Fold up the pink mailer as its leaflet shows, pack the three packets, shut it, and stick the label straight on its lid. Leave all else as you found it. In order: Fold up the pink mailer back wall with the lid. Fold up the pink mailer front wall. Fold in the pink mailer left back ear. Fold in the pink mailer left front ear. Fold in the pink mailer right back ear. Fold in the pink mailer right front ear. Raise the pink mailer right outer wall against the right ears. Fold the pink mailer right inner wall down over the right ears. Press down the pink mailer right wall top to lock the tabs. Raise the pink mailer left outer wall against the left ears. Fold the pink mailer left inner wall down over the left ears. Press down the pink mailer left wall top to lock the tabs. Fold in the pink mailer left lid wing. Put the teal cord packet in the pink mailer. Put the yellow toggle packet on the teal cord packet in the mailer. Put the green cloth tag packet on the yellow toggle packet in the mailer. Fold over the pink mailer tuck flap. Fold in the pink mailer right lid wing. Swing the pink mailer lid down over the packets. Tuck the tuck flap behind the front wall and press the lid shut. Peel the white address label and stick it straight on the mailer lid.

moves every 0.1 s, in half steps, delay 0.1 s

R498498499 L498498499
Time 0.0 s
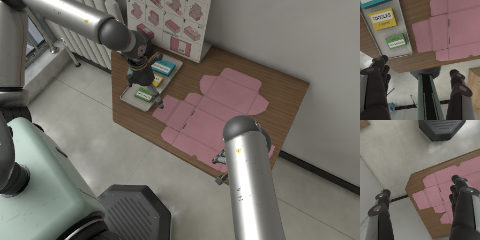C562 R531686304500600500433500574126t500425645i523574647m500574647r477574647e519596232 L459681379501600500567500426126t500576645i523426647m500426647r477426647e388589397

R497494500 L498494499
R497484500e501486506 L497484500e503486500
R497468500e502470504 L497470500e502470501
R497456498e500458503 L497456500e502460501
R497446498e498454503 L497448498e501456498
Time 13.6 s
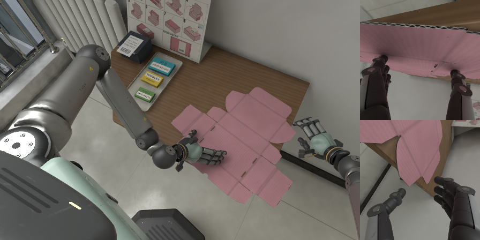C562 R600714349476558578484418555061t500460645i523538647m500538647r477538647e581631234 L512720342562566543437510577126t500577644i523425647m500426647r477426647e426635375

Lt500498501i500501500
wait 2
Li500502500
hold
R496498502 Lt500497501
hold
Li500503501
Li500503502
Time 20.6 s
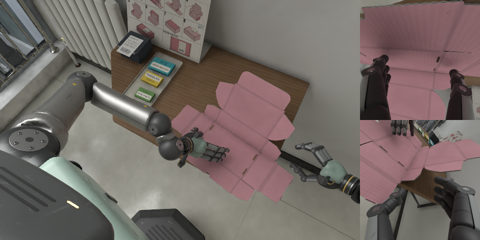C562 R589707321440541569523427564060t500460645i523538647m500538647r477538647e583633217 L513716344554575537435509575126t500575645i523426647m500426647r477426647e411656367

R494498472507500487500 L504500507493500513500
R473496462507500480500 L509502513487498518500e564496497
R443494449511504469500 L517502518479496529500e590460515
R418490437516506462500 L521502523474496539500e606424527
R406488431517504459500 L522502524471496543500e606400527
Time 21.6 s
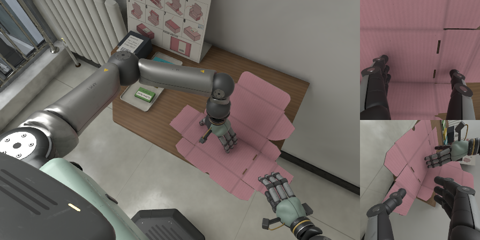C562 R555705296473552581486415550060t500461645i523538647m500538647r477538647e578622176 L522720353503600502428500569126t500575645i523426647m500426647r477426647e451634367

R375516513492534498500 L496516502
R390518523495534498500
R403520532497534499500 Lm500501500
R413522536500532500500e472634608 Li500501500
R426520531500528500500e450634597 Lm500502500
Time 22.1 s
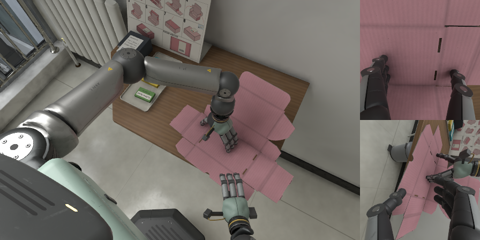C562 R524709300499557582499418557060t500461645i523538647m500538647r477538647e579641192 L523722354500600500428500569126t500576645i523425647m500425646r477425646e454631366

R444516523500524500500
R473508513 Lm500502501
Lr500501500
R501500502 L497508499
hold
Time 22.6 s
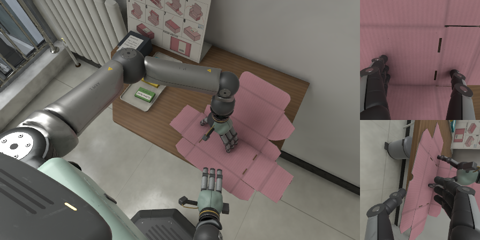C562 R512713304512557581509418557060t500461645i523538647m500538647r477538647e569663207 L523722354500600500428500569126t500576645i523425646m500425646r477425646e454631366

Lr500502501
R501504502 Lt500500501i500502501m500502501
R506520503500496500500 L497510499
R511536508500494500500 L496512500503500501500e510496497
R517544514499494498500 L496512500m500502501
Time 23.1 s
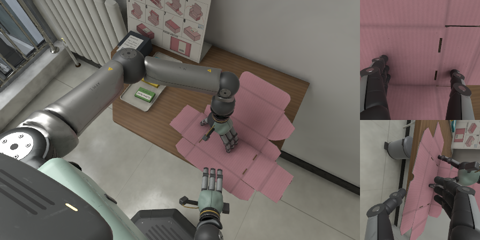C562 R513715305511557581508418557060t500461645i523538647m500538647r477538647e570663207 L523722353500600500428500569126t500576645i523426647m500426646r477426646e454631366

R522534520500494500500 Lt500499500
R525508525500496500500e521468509
R524482528
R517458523
R514442517 Lt500499500
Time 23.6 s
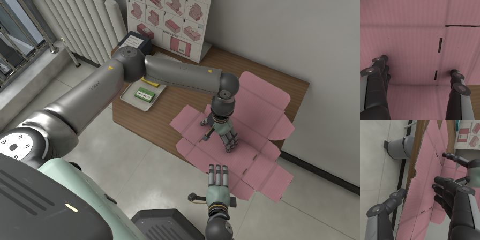C562 R519720311508557582505418557060t500460645i523538647m500538647r477538647e574656209 L523722353500600500428500569126t500576645i523426647m500426647r477426646e454630367

R518434524
R524440532e526446511 L495512498502500504500
R533450544t500505500e526444518 Lm500503501
R537466548t500507500e519454519
R541484551t500508500e512468523 Lt500498500
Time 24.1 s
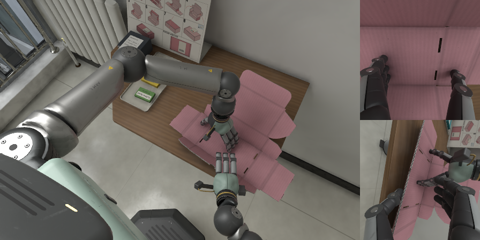C562 R526705319508558581506418557065t500455645i523538647m500538647r477538647e580643211 L523722354500600500427500568126t500576645i523426646m500426646r477426646e455630366

R537500548t500508500
R532510542t500508500 Lt500498501
R525512534
R516508521t500507500 Lr500502501
R502500504502496499500
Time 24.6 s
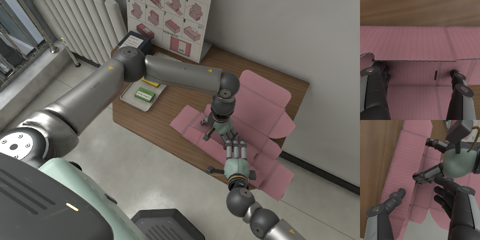C562 R534706328508558581506419558060t500461645i523538647m500538647r477538647e581641215 L523722354501600500427500568126t500576644i523426646m500426646r477426646e455630367

R488490482502486499500 Li500503501
R477484462502474499500t500502500
R474490444502458499500t500500501e511462440 Lm500504502
R478494430502446499500t500498500 Lt500498501
R491486425500442500500t500497500
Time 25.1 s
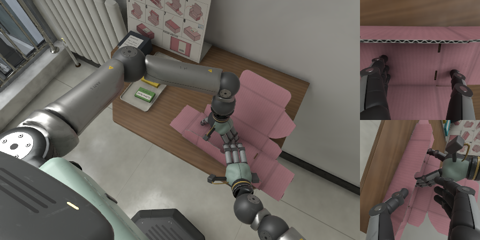C562 R530705319489557581492418557056t500465645i523538647m500538647r477538647e583633202 L523722354500600500427500568126t500576645i523426646m500426647r477426646e455630367

R502474428500446500500t500497500
R512462441500458500500t500497500 Lr500502501
R512464459500472500500t500497500
R506478481
hold
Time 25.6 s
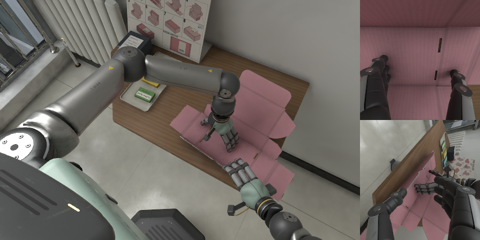C562 R531697304461557572472418550059t500461645i523538647m500538647r477538647e582623187 L523722354501600500427500568126t500576645i523426646m500426647r477426647e455630367

Lm500504501
hold
hold
R519504510485488490500t500499500 L488486499t500497501i500503501e505478502
R542510518472478477500t500496500i500504500m500504500r500504500 L484458504t500495500i500505500m500505500r500505500e499446510
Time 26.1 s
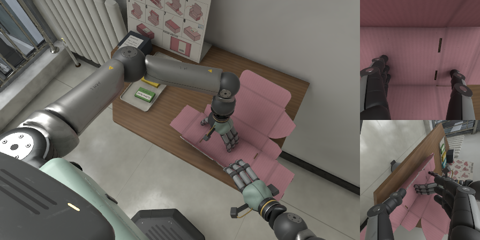C562 R532698304460558571471419551060t500461645i523538647m500538647r477538647e582623187 L523721354500600500427500568126t500576645i523426646m500426647r477426647e455630367

R557510526462472468500t500492500i500507500m500507500r500507500 L484426513499502498500t500493500i500507500m500506500r500507500e487414518
R560512527459470466500t500489500i500510500m500510500r500510500 L476410520494498494500t500491499i500509499m500508499r500509499e466402525
R557510533457470462500i500509500m500509500r500509500e504432650 L461422533480492484500t500490499i500510499m500509499r500509499e412432543
R543512538453474459500t500494500 L446456543464486472500t500491500i500510500m500510500r500510500e361488550
R522508554454482457500 L441482550456484465500t500493500i500510500m500510500r500510500e342526540
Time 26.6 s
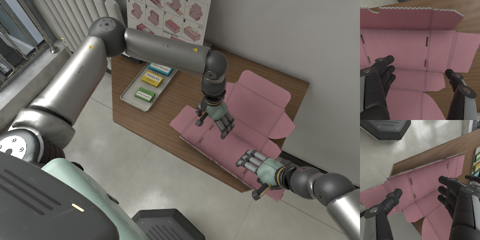C562 R548702310468588534436453561080t500451645i523548647m500548647r477548647e586610214 L517703359509599491425512565107t500564645i523440646m500439647r477439647e444611373

R503508564457490455500e440464687 L443496549455484463500t500493500i500511500m500511500r500511500e352548521
R491526559465496460500e430504670 L444502548455482463500t500493500i500511500m500511500r500511500
R486548546474500469500 L448502546458482464500t500493500i500511500m500511500r500511500
R491570525485500481500 L451502547458484461500t500492500i500511500m500511500r500511500
R498578508 L456504544464490458500t500492500i500505500m500505500r500505500
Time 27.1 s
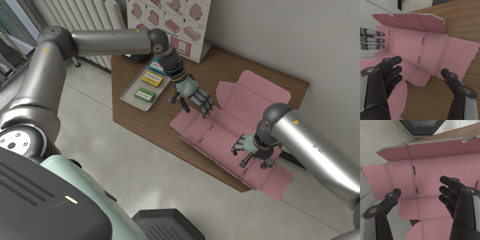C562 R549710324499600501424498565083t500449645i523550647m500550647r477550647e572604258 L503702372544579458430559539082t500554645i523455647m500455647r477455647e405620378

R504570498 L471510539480504454500t500491500i500505500m500505500r500505500
R501548497 L492514527502518453500t500490500m500503500
R501524497 L510518515520526457500t500498500
L521518509529530461500t500484498i500510499m500510499r500510499
L529518507535532463500t500499500i500501500m500501500r500501500
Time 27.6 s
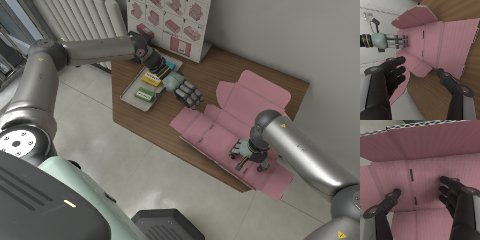C562 R549722325500600501424499565083t500449645i523549646m500549646r477549647e569613263 L499705380564555447465583543065t500545645i523462647m500461647r477461647e395628375

Rt500499500 L529518507536530465500t500497500
L528518505536530465500t500501500m500497500r500498500
Ri500501501m500501500r500501500 L526516506536532465500m500498500r500498500
L526516506536532465500r500499500
L526516506535528468500
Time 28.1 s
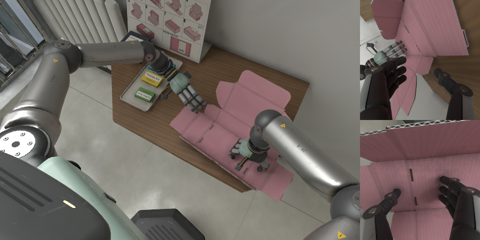C562 R549722325500600501424499565083t500449645i523549646m500549646r477549647e568613263 L507711383566551444514565575059t500540645i523463647m500462647r477462647e407631377

Ri500502501m500502501 L515510503521518480500
hold
Rr500501500 L500498500502500499500
Rm500502500 L501498497
Rt500499500
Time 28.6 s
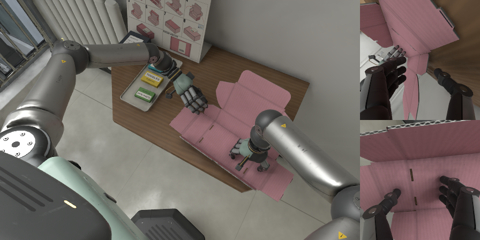C562 R549722325500600501424499565083t500449645i523549647m500549647r477550647e569613263 L509712384566550444526555579060t500540645i523463647m500462647r477462647e410632377

L503500496
L512508484500498500500
Ri500503500 L522516465
Rm500502500 L513510445497496504500
L501492434496494509500
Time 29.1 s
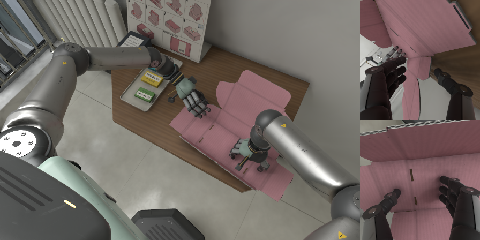C562 R549722325499600501424499565084t500449645i523549647m500550647r477550647e569613263 L512714379566550444524556579060t500540645i523463647m500462647r477462647e410633376

Rm500502500 L491478425493490513500e455484501
L497468420490488515500
L520474419487490514500
L546486425486490512500
Rt500498501 L567502448484488513500t500498500
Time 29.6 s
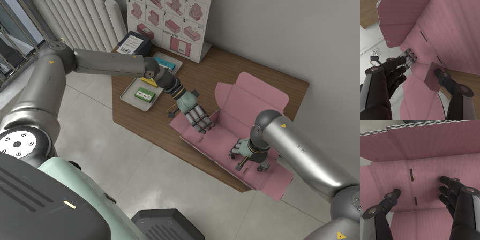C562 R549722325500600501424499565084t500449645i523550646m500550647r477550647e569613263 L514709359566553446510565576061t500541645i523463647m500462647r477462647e401631376

L579512469483486514500
L574518490484488513500t500498500
Ri500504500 L556518506488490511500
L530512509492494507500t500499500
Rt500498500 L509502504
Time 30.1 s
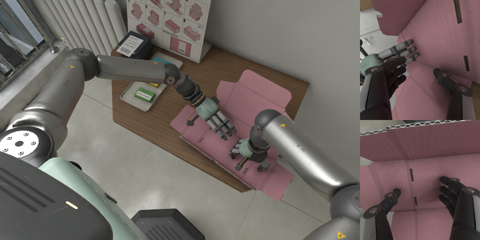C562 R549722325500600501424500565084t500448645i523550646m500550647r477550647e568613264 L531713354565553446494575566057t500537645i523463647m500462647r477462647e416638375

hold
Lt500503500
Ri500504501 L499498498502500499500t500504500
L481492494506504494500
L457484492511508492500t500504501
L433480502516512487500t500504501
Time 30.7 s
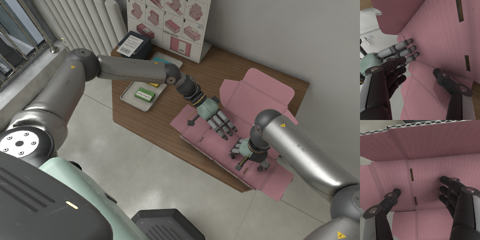C562 R549722325500600501424500565085t500448645i523550647m500551647r477550647e568613263 L530712354565553446496574567058t500538645i523463647m500462647r477462647e415638375

Rt500498499m500499500 L416480516517514486500
L412490531509506491500t500501500e428470498
L416498539498496501500t500499500
Ri500504500 L420498525485482510500
Rt500499500 L419498498472468520500
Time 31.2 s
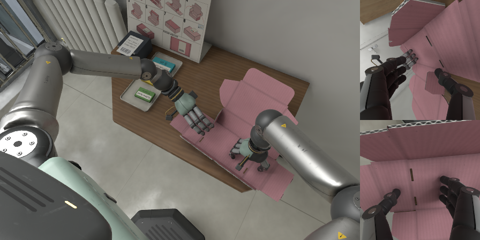C562 R549722325499600501424499565085t500448645i523550647m500551647r477550647e569613263 L509709360567553448505567574061t500541645i523463647m500462647r477462647e396631375

L419498471468464524500
R498510496m500499500 L418498449468464524500
L435504431472468520500
Rt500500501 L463510427476476515500
L508510452486486508500
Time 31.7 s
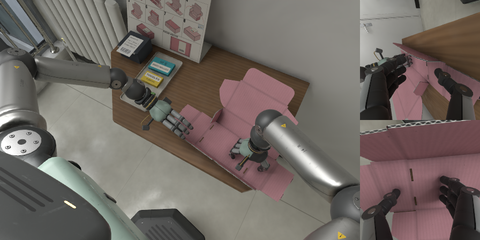C562 R549722325500600501424499565085t500448644i523549646m500550647r477550647e569613263 L488709352572553455470582549061t500541645i523463647m500462647r477462647e373628367

L550508491495496503500
Ri500505500 L573494517500502500500e563514527
Rm500499500 L578478526500506500500e567510527
L581478511500512500500t500499499e575514525
L582490483502516499500e586518524
